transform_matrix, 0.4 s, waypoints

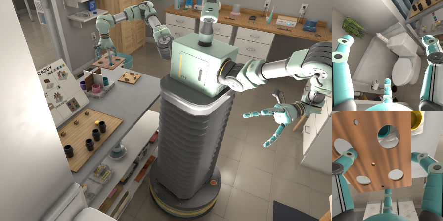R 119 -664 177, -1 0 -100, -37 -93 0, 118, tips 0 -72 147, 49 30 147, -61 36 147. L 198 396 321, 85 -48 -21, -53 -80 -29, 142, tips 0 82 147, 71 -41 147, -71 -41 147. Base. Camera 939 545 897, -60 -50 -63, -66 75 5
right matrix: 0.929 -0.371 -0.007 0.119 -0.371 -0.929 0.002 -0.664 -0.007 0.000 -1.000 0.177; gripper: 0.118; thumb: 0.000 -0.072 0.147; index: 0.049 0.030 0.147; middle: -0.061 0.036 0.147
left matrix: 0.027 -0.527 0.849 0.198 -0.356 -0.799 -0.485 0.396 0.934 -0.289 -0.209 0.321; gripper: 0.142; thumb: 0.000 0.082 0.147; index: 0.071 -0.041 0.147; middle: -0.071 -0.041 0.147
base: 0.000 0.000 0.000

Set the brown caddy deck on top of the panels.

right matrix: 0.926 -0.379 -0.004 0.224 -0.379 -0.926 0.003 -0.689 -0.005 -0.001 -1.000 0.174; gripper: 0.103; thumb: 0.000 -0.056 0.149; index: 0.032 0.017 0.146; middle: -0.044 0.025 0.150
left matrix: 0.026 -0.527 0.850 0.198 -0.355 -0.799 -0.485 0.396 0.934 -0.289 -0.208 0.321
